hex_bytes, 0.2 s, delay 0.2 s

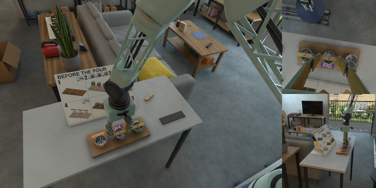R -46 790 457, 0 100 0, -90 0 -43, 76. Base. Camera 872, 6 73 68, 100 -8 0

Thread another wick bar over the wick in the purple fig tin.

8008008008008008007D9800800800
